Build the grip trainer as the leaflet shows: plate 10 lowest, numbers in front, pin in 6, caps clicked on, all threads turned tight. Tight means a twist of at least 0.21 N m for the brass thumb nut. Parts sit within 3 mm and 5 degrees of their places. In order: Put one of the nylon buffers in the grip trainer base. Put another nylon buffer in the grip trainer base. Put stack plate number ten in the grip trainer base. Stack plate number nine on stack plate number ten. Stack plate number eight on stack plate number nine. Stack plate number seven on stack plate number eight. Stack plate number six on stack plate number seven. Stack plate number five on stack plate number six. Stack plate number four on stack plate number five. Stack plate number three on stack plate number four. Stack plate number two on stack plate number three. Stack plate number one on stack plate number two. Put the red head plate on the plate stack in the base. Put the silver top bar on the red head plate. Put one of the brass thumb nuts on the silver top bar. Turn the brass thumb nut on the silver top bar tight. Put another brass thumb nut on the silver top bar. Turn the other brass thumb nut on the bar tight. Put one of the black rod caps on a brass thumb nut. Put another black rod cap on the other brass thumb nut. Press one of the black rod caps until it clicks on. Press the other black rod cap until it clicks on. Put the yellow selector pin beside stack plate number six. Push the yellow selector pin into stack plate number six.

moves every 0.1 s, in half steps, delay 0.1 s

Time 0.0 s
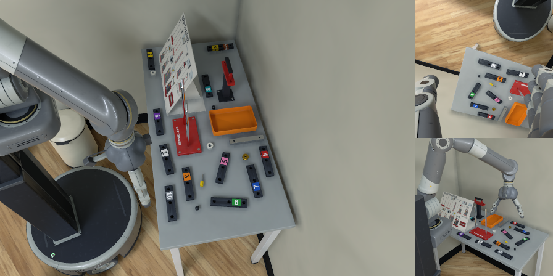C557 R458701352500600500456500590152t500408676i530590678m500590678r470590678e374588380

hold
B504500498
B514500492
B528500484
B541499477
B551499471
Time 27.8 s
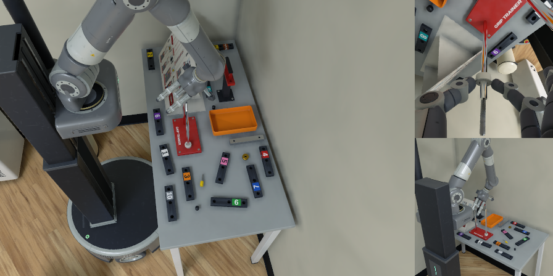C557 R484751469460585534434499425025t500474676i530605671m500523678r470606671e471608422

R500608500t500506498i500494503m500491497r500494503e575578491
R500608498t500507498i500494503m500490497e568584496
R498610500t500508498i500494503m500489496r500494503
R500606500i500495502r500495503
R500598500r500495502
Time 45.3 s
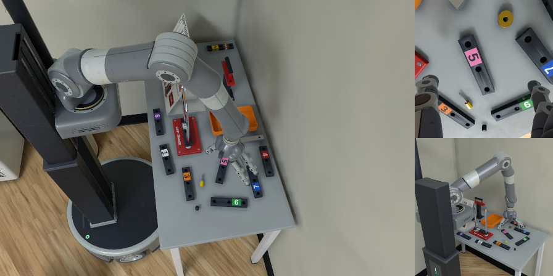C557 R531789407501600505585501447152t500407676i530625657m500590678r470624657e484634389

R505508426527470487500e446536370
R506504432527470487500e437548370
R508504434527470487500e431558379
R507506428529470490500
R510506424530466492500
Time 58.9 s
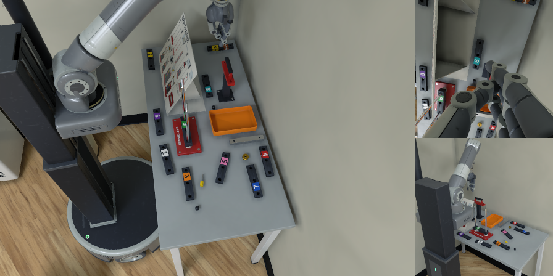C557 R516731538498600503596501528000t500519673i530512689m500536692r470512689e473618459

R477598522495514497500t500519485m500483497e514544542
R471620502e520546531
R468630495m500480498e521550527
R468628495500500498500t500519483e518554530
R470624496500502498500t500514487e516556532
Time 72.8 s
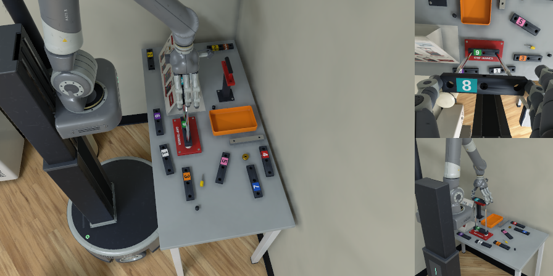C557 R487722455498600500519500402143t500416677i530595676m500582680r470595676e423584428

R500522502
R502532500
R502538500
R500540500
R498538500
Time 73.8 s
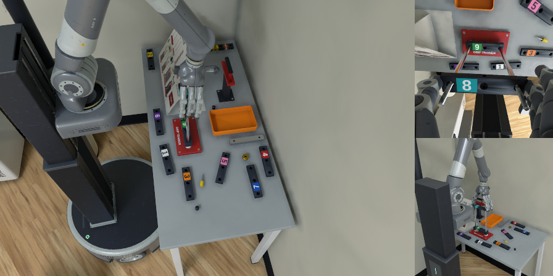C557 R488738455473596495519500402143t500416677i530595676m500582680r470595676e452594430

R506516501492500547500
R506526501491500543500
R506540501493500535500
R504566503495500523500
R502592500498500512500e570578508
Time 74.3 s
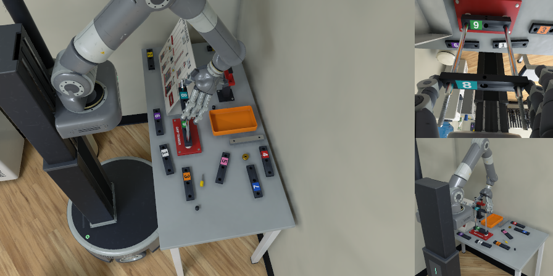C557 R488747455441580488520500402143t500416677i530595676m500582679r470595676e477614434

R500608500e562578505
R500614500
R500614500
R498610500
R498590502
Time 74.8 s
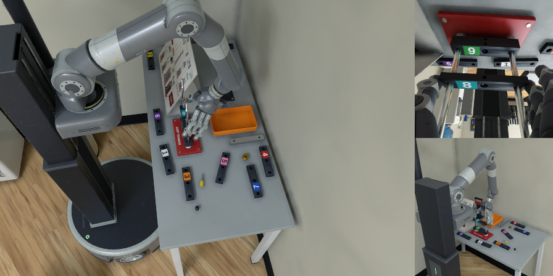C557 R488779455439579488520500402143t500416677i530595676m500582680r470595676e492637438

R498568500
R498540500
R498518500t500526505m500457504
R498504500t500509502m500486503
R500502500t500499500m500501500
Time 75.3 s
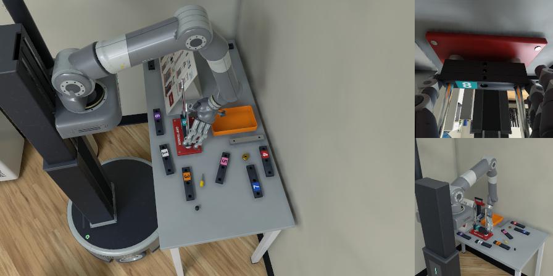C557 R488790455440579488519500402144t500415677i530595676m500583679r470595676e496646439

Rt500498500m500502500
Rt500497501m500503501
Rt500496500
Rt500497500
R502498500t500497500i500511494m500501500r500511494
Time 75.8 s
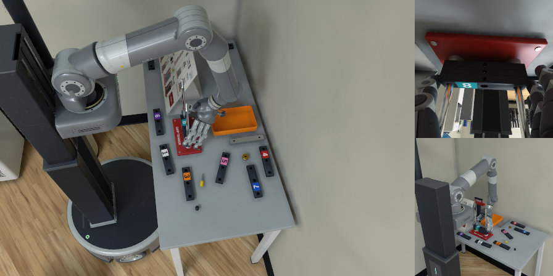C557 R488790455440579488519500402152t500410677i530595676m500587680r470595676e496646439

R508490502t500497500i500519489m500502499r500520489e500496490
R518478500i500520488m500503499r500520488e496486489
R537466489502496498500i500518488r500515490
R556462477502488498500i500513491m500502499r500512491
R572470458501472496500t500500499i500509493
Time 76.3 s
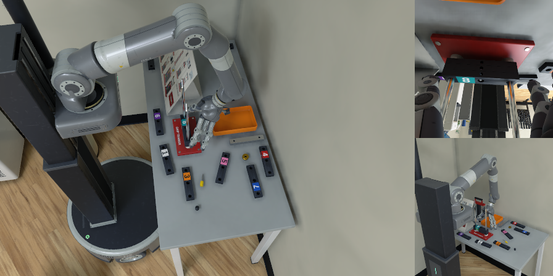C557 R496783453442580487524501403152t500407677i530620661m500590679r470618662e495642437

R580486441501456494500r500506495
R581502427504440493500
R580516419504430491500i500501499r500502498
R581522417506424491500e503506496
R581522417508422491500
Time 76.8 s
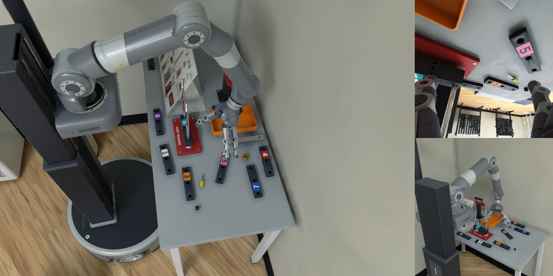C557 R519784433463585462573501431152t500407676i530624657m500591678r470624657e495643438

R576520420510422492500
R571518425510420492500
R558514439511418494500
R549510453513418497500e490472469
R540504465515416499500e489470465
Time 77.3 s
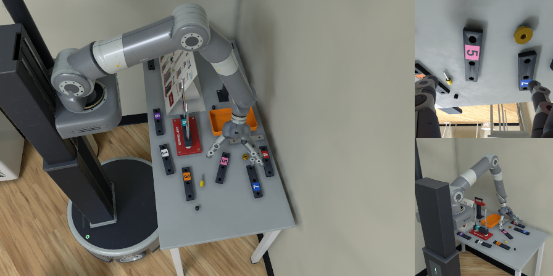C557 R539788414499590457600501501152t500407676i530624657m500591678r470625657e494639431

R532504472514416501500e489472463
R532502474514416503500e491476457
R530504474511416504500e491486443
R528502475509426504500e493494435
R524502481509438506500
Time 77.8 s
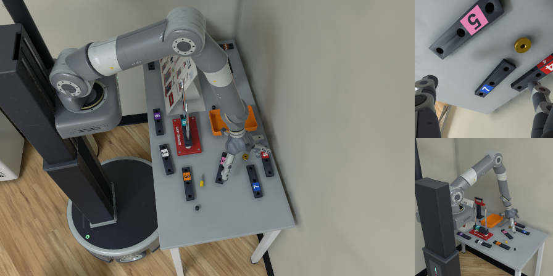C557 R548789407522595477569501572152t500407676i530624657m500591678r470625657e491634417

R524502483507444508500
R522502482505450507500
R522500484505454505500e484522401
R519500486505454505500e482530400
R520502484503454507500e480536408
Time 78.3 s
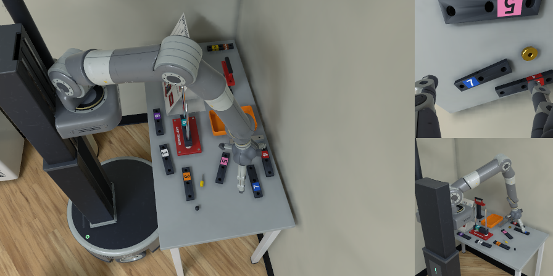C557 R554790403523597493527500596152t500407675i530624657m500591678r470625657e488639392

R524502485503454507500e482540421
R523502486503452507500e482544429
R519500488501456506500
R515502489501464506500
R512502492499474504500
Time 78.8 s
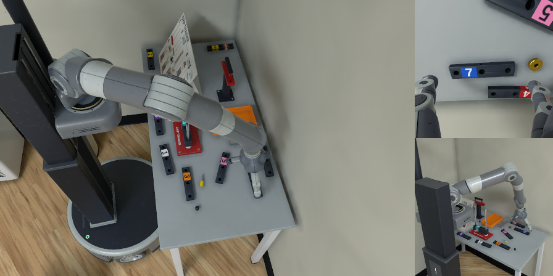C557 R560790399517598503486500599152t500407675i530624657m500591678r470625657e484650375

R505500497500488500500
hold
R500500500500500500500
hold
hold
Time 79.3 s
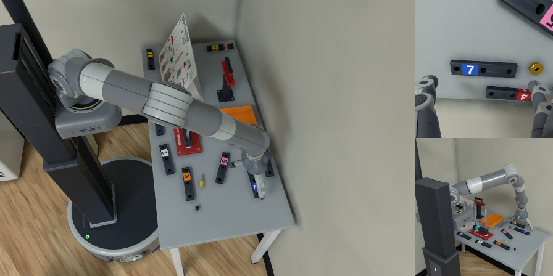C557 R560790399517599504480500598152t500407675i530624657m500591678r470625657e484651374

R500512500
R500526500
R500540500
R500546500
R500542500
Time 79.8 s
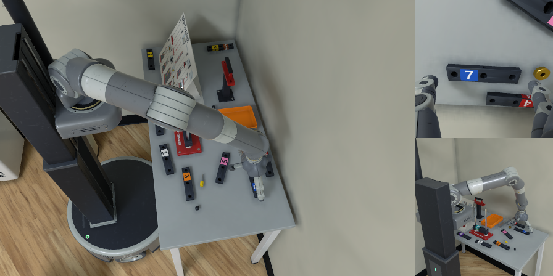C557 R560798399516599504480500598152t500407675i530624657m500591678r470625657e486657374

R500534500
R498522502
R500512500
hold
R500502500
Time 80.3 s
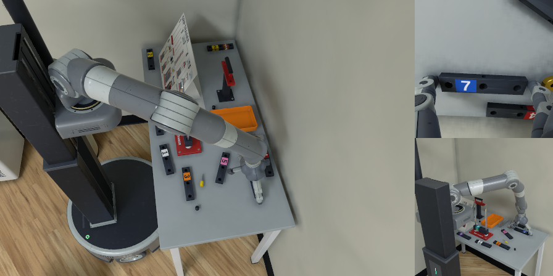C557 R560804399517599504480500598152t500407675i530624657m500591678r470625657e488661375

Rt500505500m500495500
Rt500513500m500488500
Rm500488500
Rt500513504i500497503m500480505r500497503
Rt500525506i500493506m500460506r500494505
Rt500537507i500493506m500442504r500493506
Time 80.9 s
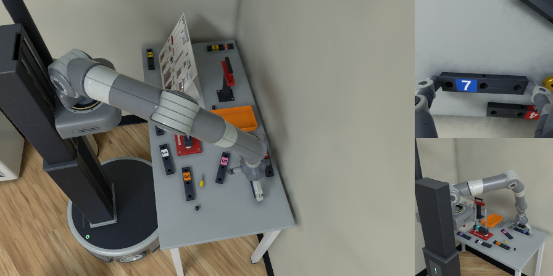C557 R560803399517599503480500598146t500414675i530624658m500583678r470623658e488661375

Ri500492506r500492506
Rt500538504i500492506m500442501r500492506
Ri500492506r500492506
Ri500492505r500492505
Ri500492505r500492505
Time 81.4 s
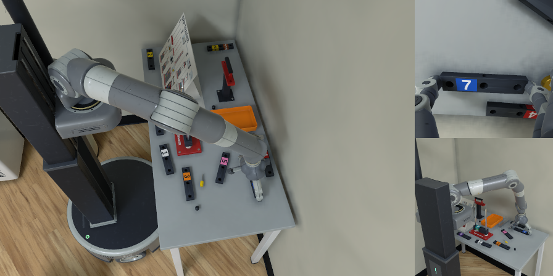C557 R560803399517598503480500598143t500416676i530611668m500582678r470612667e487661375

Ri500492505r500492505
R498502500i500492505r500492505
R498496500r500492504
R498482500i500497502r500493504
R498464502500504500500
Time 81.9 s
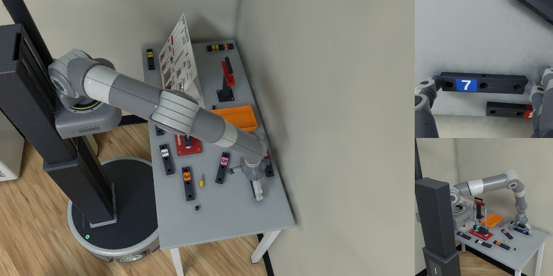C557 R560803399516599504480500598143t500416676i530600674m500582679r470600674e487659375

R492442507500516500500t500537505r500496502e487448503
R481426514500530500500i500501499e487428516
R469414522500546500500e486406538
R461410529500560500500e483396554
R455406531498570500500i500498500e478396565
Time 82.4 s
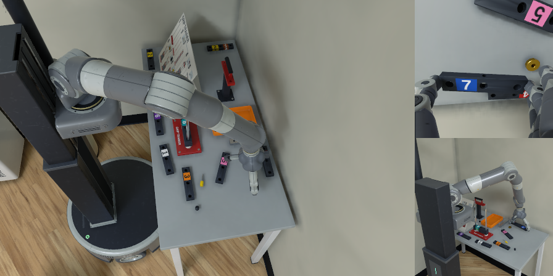C557 R555785402517598499509500600143t500416677i530601674m500582679r470595676e483638383

R450400532498578500500
R447394536500582500500i500496502
R447394540500584502500i500496502
R444396543500584502500
R441400549500584502500
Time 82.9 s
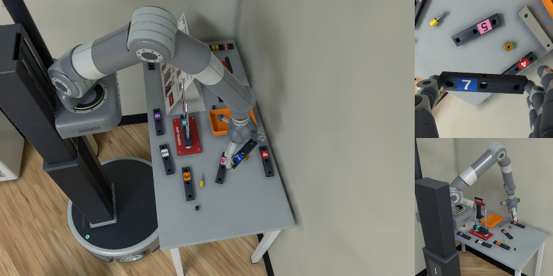C557 R541757412513598486576499565143t500416676i530596676m500582679r470595676e471611402

R438406554500586502500
R435410558500586502500e445448548
R434412560500584502500
R434410560500584502500
R432414561501584504500
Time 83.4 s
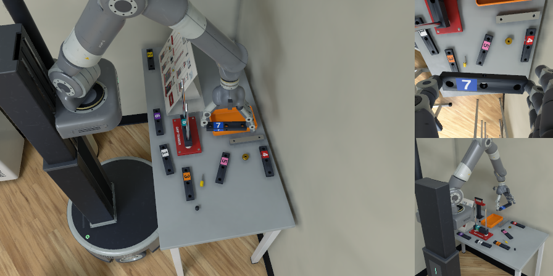C557 R523732427499598481599499489143t500416676i530595676m500582679r470595676e454595416

R430422561501586504500
R426442562500586502500
R419468565500584502500
R415492566501582504500
R414510562501576504500
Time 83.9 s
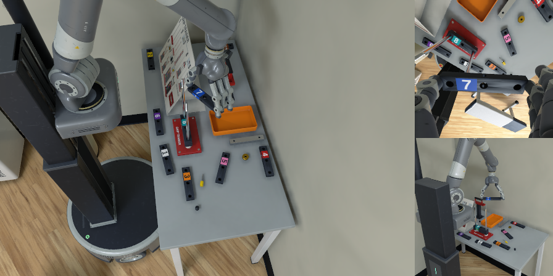C557 R502717444486598488559499419143t500416676i530595676m500582679r470595676e439588424

R428516550502562502500
R449512536502544502500
R473506521502524502500
R491500506
hold
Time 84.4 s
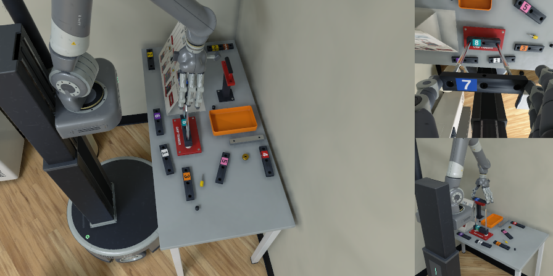C557 R487721455481598496519500402143t500416676i530595676m500582679r470595676e434586426

hold
hold
R500502502
R500506502
R500512502
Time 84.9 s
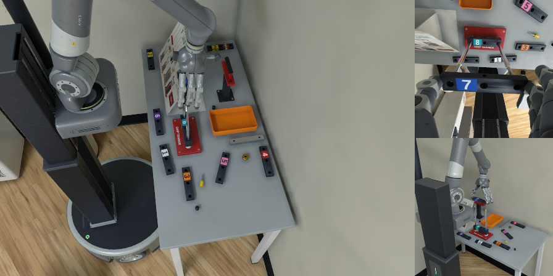C557 R487721455481598496520500402143t500416676i530595676m500582679r470595676e435587426

R500520500
R498530500e526508493
R500538500
R500540500
R500540500
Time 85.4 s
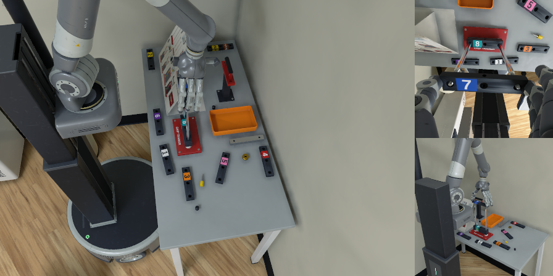C557 R487730455480598496520500402143t500416676i530595676m500582679r470595676e443589426

R502532500498500508500
R504522501496500520500
R506518501493500531500
R506516501491500541500
R506518501491500543500
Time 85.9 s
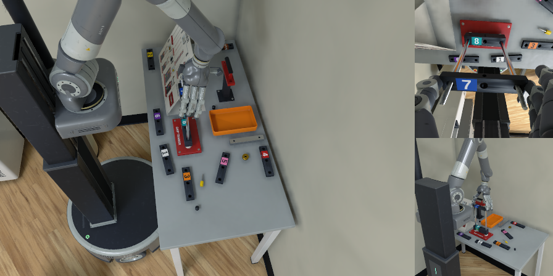C557 R488738455463593493519500402143t500416676i530595676m500582679r470595676e462600426

R506530501492500539500
R504562501494500527500e584582507
R502590502497500514500e573580505
R500604500e562578509
R500610500500500500500e555576511
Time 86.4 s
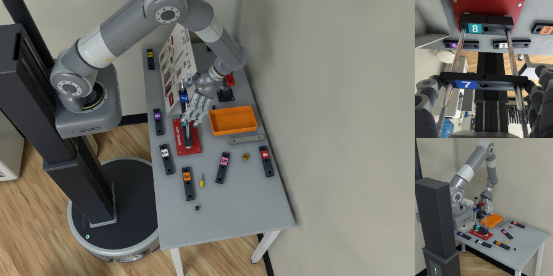C557 R488754455440579488520500402143t500416676i530595676m500582679r470595676e484622429

R500612502e552580513
R500608500e545580511
R500592500
R500568500
R500538500
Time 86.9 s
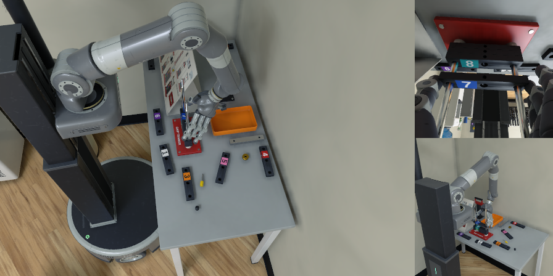C557 R488782455440579488520500402143t500416676i530595676m500582679r470595676e495642432

R498518500t500528505m500456504
R500508500t500509502m500485503
Rt500499500m500501500
Rt500498500m500502500
Rt500497500m500503500
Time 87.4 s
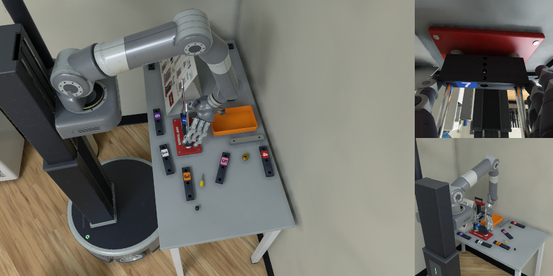C557 R488786455440579488520500402147t500414676i530595676m500584678r470595676e496644432

Rt500497501m500503501
Rt500493500i500514492m500505501r500515492
Rt500495500i500517491m500503500r500517491
R500498500i500520488m500502500r500517490
R506490501t500501500i500516489r500515489
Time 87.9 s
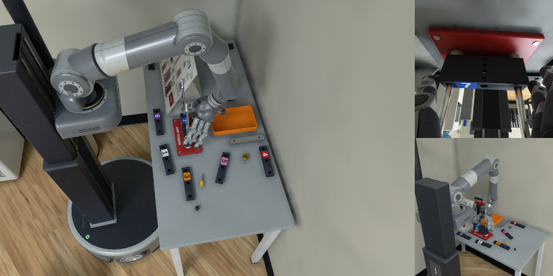C557 R488786455440579488520500402152t500406676i530608669m500590678r470608670e496644432

R515476505i500513490r500513490
R527450508r500510492
R533426509i500505496r500506495
R535406509e475448491
R537394510e471444490
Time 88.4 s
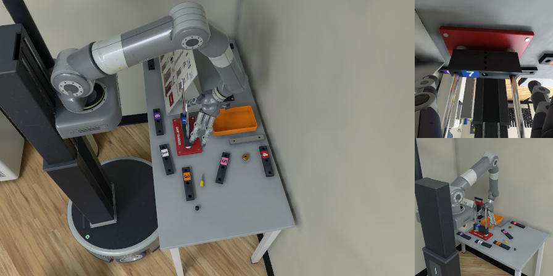C557 R495773457441580488520500402152t500408676i530624658m500591678r470623658e491634432

R537386510i500501499e468442495
R536382512e465446499
R536382512e467452499
R536384512
R534392513
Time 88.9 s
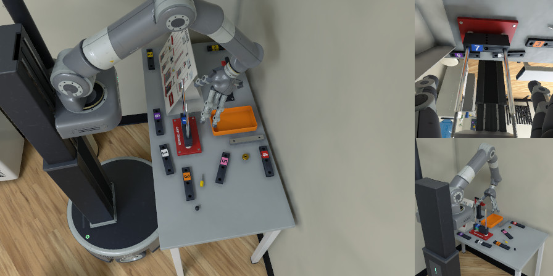C557 R505741460441580488519500402152t500408676i530623658m500591678r470624657e481619431

R532402515i500502498
R524426511
R515452507
R507478504
R502494500
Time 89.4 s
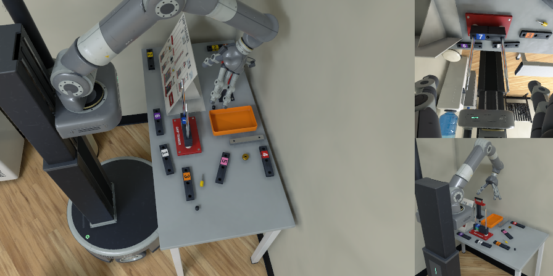C557 R511721463441580488519500402152t500408676i530623659m500591678r470624657e477614432

hold
hold
hold
hold
B500500504
B500500513
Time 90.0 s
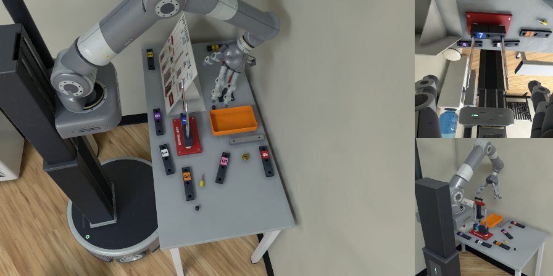C557 R511721464440579488520500402152t500408676i530623659m500591678r470624657e478614433

B500500523
R499500504 B500500532
B500500540
B500500548
B500500555
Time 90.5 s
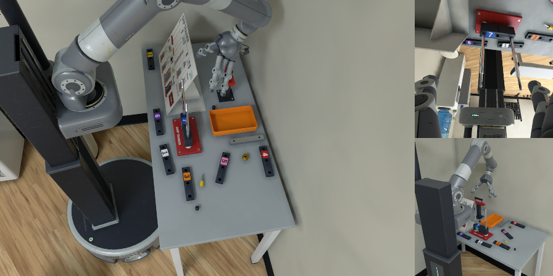C557 R505721479442579480533500405152t500408676i530623659m500591678r470624657e475614444

R497500501 B500500562
B500500567
B500500572
B500500575
B500500578
